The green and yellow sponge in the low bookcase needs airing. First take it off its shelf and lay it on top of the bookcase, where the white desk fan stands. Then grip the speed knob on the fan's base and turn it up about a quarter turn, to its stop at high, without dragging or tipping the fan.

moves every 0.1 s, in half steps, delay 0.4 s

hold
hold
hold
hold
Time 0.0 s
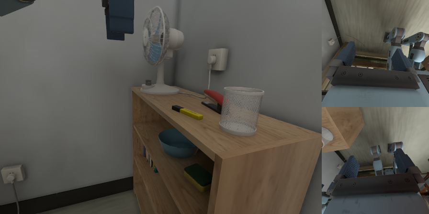C515 R567472264500600500534500406094e572447167 L478488336500600500534500406094e385468361

hold
hold
hold
L500500500
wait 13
L500506500496496502500
L499514498492492501500
L499526498486484502500
L498538496480478504500e489522494
L498550496472470506500e490530491
L500560496466464506500
L500566496462462508500
L500566496462460508500e480534485
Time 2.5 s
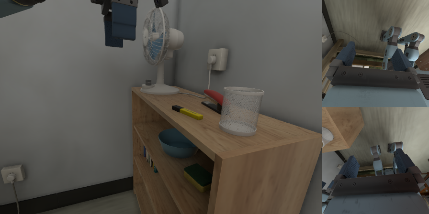C515 R567472264500600500534500406094e572447167 L478493336498599489545491411094e383471360

L500566496462460508500
L503564497462460508500
L503564497462458508500e479536481
L506564498464458507500e481540480
L506564498464460507500e481536480
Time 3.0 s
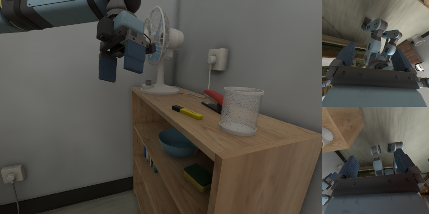C515 R567472264500600500534500406094e572447167 L478511334501589455574469440094e378479356

L504564498462460508500e483528481
L506564499462460508500
L506564499462460508500
L507564501462458508500
L505562502462458508500
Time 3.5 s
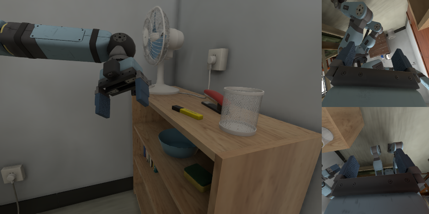C515 R567472265500600500534500406094e572447167 L480529334517569429592463486094e373488351

L506562504464460507500
L508564503464460507500e489550470
L508562503464460507500
L509560505465462509500
L507550506470468506500
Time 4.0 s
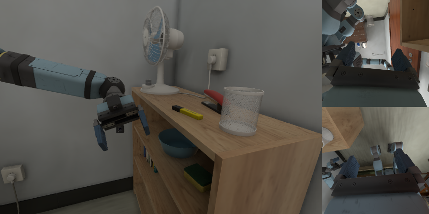C515 R567472264500600500534500406094e572447167 L481546334542543420590475534094e369499345

L504540505478474505500
L503528503485482505500
L503518501490488502500
L503508501496494500500
L500502500
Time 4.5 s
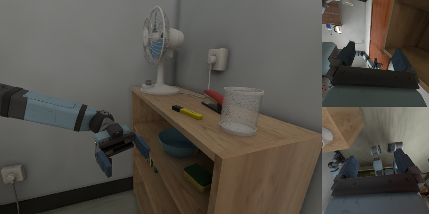C515 R567472265500600500534500406094e572447167 L483561335565524428575496566094e367512335

hold
hold
hold
Le498522481
Le498552455
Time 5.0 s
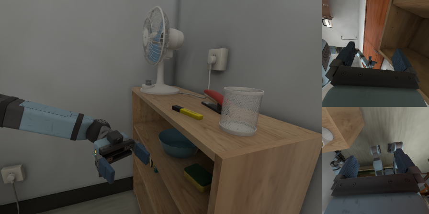C515 R567472264500600500534500406094e572447167 L484563335569521430571500570094e366515333

Le502568440
Le510572437
Le517572434
Le523570433
Le532568434
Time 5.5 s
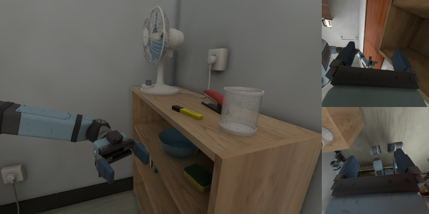C515 R567472264500600500534500406094e572447167 L484563335569521430571500570094e366520329

Le539566433
Le546564435
Le553560436
Le560556437
Le567552438
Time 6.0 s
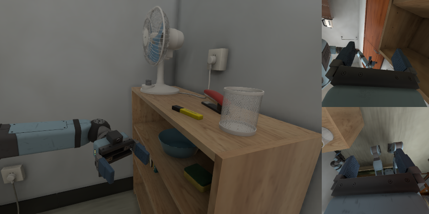C515 R567472264500600500534500406094e572447167 L484563336569521430571500570094e373543307

Le569546444
Le549528466
hold
hold
hold
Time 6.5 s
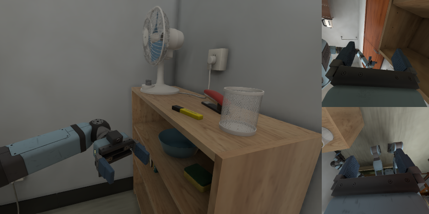C515 R567472264500600500534500406094e572447167 L484563335569521430571500570094e386556293

hold
hold
hold
hold
L501500502
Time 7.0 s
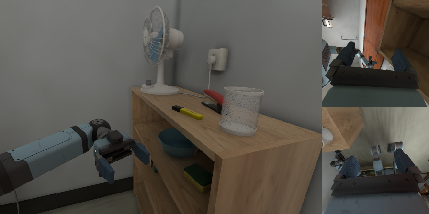C515 R567472264500600500534500406094e572447167 L484563335569521430571500570094e392559288

L506506504501500502500
L513514505504500505500
L525526509508500508500
L537536515511500510500
L551546522513500514500
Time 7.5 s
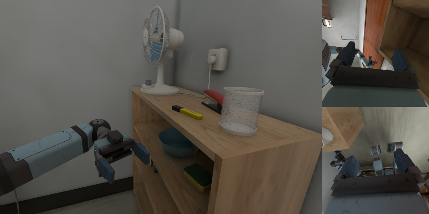C515 R567472264500600500534500406094e572447167 L484564336568521430571500570094e392559289

L561554526513500514500
L571550528512498512500
L578542529511498510500
L581528532508500508500
L581518532504500505500
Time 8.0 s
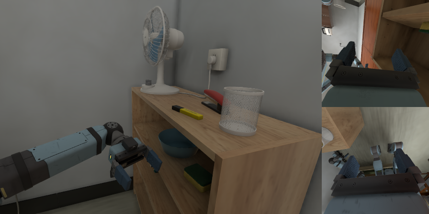C515 R567472264500600500534500406094e572447167 L494573340566533432572500570094e397559294

L581510531e577496532
L578504529
L573500527
L566498526
L560500522
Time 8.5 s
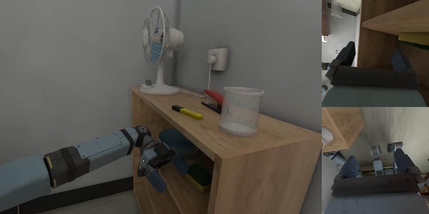C515 R567472265500600500534500406094e572447167 L516582348563542435572501570094e414559305

L554500520
L544500516
L532500513
L521500508
L513500505
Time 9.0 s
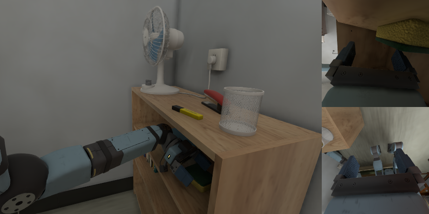C515 R567472264500600500534500406094e572447167 L535582354563542435571501570094e433555313

L505500502
hold
hold
hold
hold
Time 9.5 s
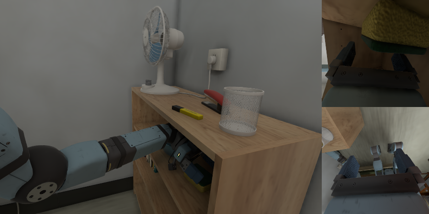C515 R567472264500600500534500406094e572447167 L541582357563542435571501570094e442553316

hold
hold
hold
hold
hold
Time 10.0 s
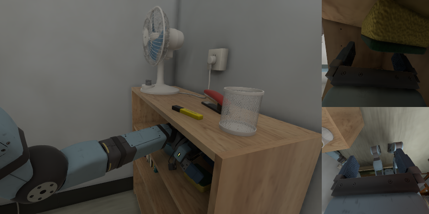C515 R567472264500600500534500406094e572447167 L541582357563542435571500570094e442553316

hold
hold
hold
hold
hold
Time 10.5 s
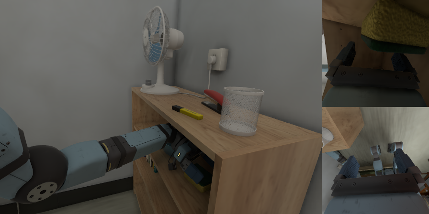C515 R567472264500600500534500406094e572447167 L541582357563542435571500570094e442553316

hold
hold
hold
hold
hold
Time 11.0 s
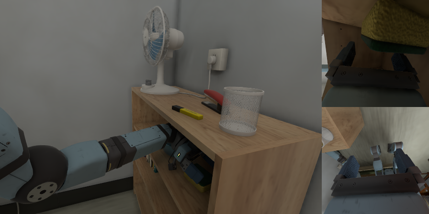C515 R567472264500600500534500406094e572447167 L541582357563542435571500570094e442553316

hold
hold
hold
L500506500503500501500
L500512500503500503500
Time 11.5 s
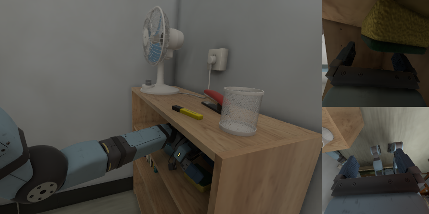C515 R567472264500600500534500406094e572447167 L541582357563542435571500570094e442553316

L501520502507500506500
L503528501510502509500
L503530501511502510500
L501530502511500510500
L501524502508500508500
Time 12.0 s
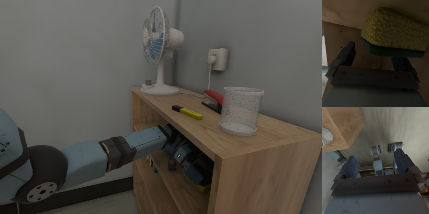C515 R567472264500600500534500406094e572447167 L542585357562546437571500570094e442552316

L500518500504500505500
hold
L500504500501500502500
hold
hold
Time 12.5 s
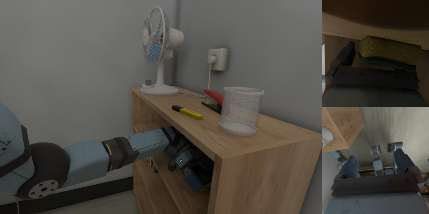C515 R567472264500600500534500406094e572447167 L542591357558555440572500569094e442552317

hold
hold
hold
hold
hold
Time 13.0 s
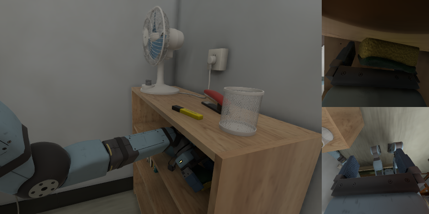C515 R567472264500600500534500406094e572447167 L542591357557557441572500570094e442552318

hold
hold
hold
hold
hold
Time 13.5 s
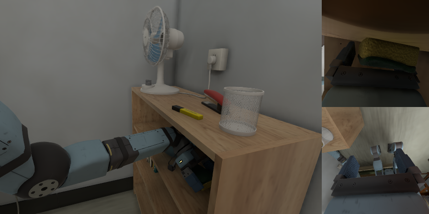C515 R567472264500600500534500406094e572447167 L542591357557557441572500570094e442552318

hold
hold
hold
hold
hold
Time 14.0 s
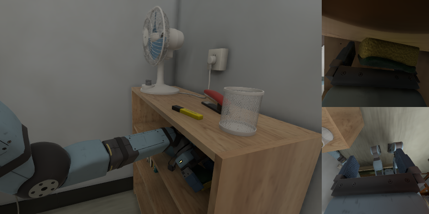C515 R567472264500600500534500406094e572447167 L542591357557557441572500570094e442552318

hold
hold
hold
hold
hold
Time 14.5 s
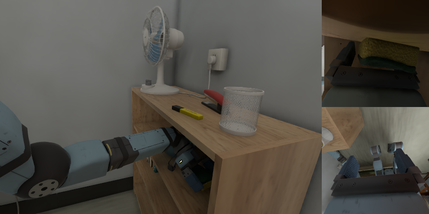C515 R567472264500600500534500406094e572447167 L542591357557557441572500570094e442552318

L501502497499500498460
L501502497499500498460
L500502500497500499460
L500502500497500499490
L500502500499500498490
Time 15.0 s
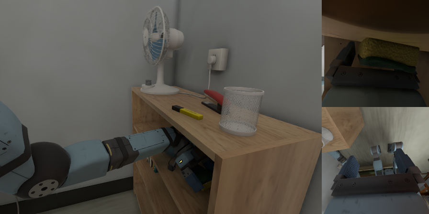C515 R567472264500600500534500406094e572447167 L542591357557557441572500570094e442552318

L501502497499500498490
L502502499497500499490
L500502500497500499490
hold
hold
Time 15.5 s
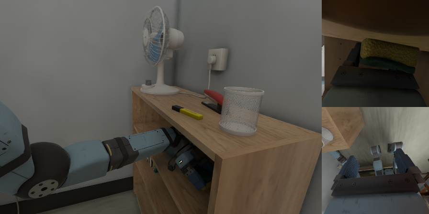C515 R567472264500600500534500406094e572447167 L542591357558557441572500570063e442552317

hold
hold
hold
L499498498
L497494497
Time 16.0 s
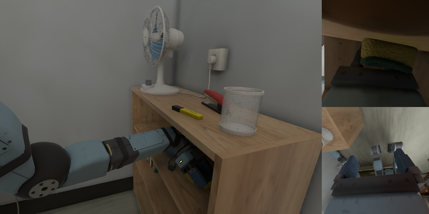C515 R567472264500600500534500406094e572447167 L542591357558556441572500570046e442552317

L487488495
L476482491
L461480484
L445484478
L432490475500500500500
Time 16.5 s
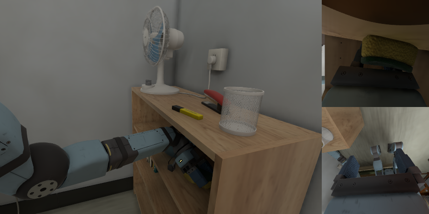C515 R567472264500600500534500406094e572447167 L541590357558556441572500570046e442552317

L425496472
L419500469
L419500468
L426500471
L440500476
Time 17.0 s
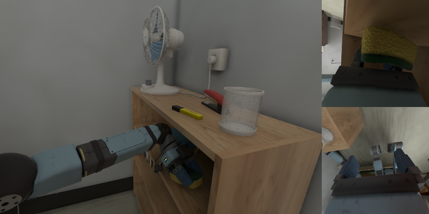C515 R567472264500600500534500406094e572447167 L525586351558556441572500570045e423556312

L458502483
L474502490
L487500495
hold
hold
